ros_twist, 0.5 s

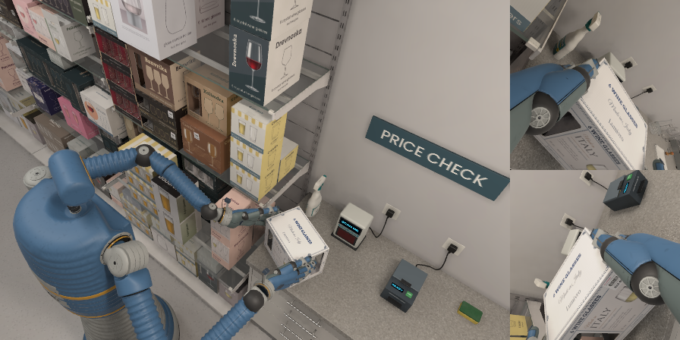R 536 -675 275, 74 65 -18, 55 -74 -38, 46, tips 92 165 118, 47 229 154, 8 245 162, -30 231 155. L 580 -592 273, -3 -98 -18, -92 -5 38, 46, tips 92 -165 118, 47 -229 154, 8 -245 163, -31 -231 155. Camera -297 -1078 1735, 57 40 -72, 62 -78 6

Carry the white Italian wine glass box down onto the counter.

right_twist: {linear: {x: 0.000, y: 0.001, z: -0.021}, angular: {x: 0.00, y: 0.00, z: 0.00}}
right_gripper: {position: 0.031}
right_thumb: {thumb_x: 0.000, thumb_y: 0.000, thumb_z: 0.000}
right_index: {index_x: 0.000, index_y: 0.000, index_z: 0.000}
right_middle: {middle_x: 0.000, middle_y: 0.000, middle_z: 0.000}
right_ring: {ring_x: -0.001, ring_y: -0.006, ring_z: 0.005}
left_twist: {linear: {x: 0.001, y: 0.000, z: -0.022}, angular: {x: 0.00, y: 0.00, z: 0.00}}
left_gripper: {position: 0.031}
left_thumb: {thumb_x: 0.000, thumb_y: 0.000, thumb_z: 0.000}
left_index: {index_x: 0.000, index_y: 0.000, index_z: 0.000}
left_middle: {middle_x: 0.002, middle_y: 0.003, middle_z: 0.002}
left_ring: {ring_x: 0.000, ring_y: 0.000, ring_z: 0.000}
